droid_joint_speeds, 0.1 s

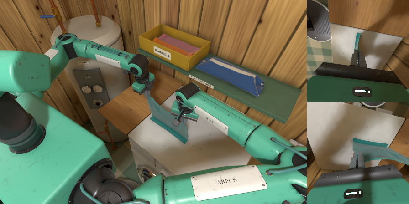R joints 109 52 -112 123 -90 73 -123, 504 -217 234, 13 5 -99, -22 97 2, 3. L joints 93 24 -93 106 86 -83 -15, 545 13 240, 12 -7 -99, 99 -12 13, 3. Torso joints 728. Base. Camera 52 -377 899, 54 39 -75, 56 -83 -3

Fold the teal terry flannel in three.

[0.15, -0.08, 0.09, -0.22, 0.06, 0.13, -0.15, 1.00, 0.24, -0.06, -0.03, -0.28, 0.15, 0.06, -0.23, 0.96, -0.016, 0.000, 0.000, 0.00]
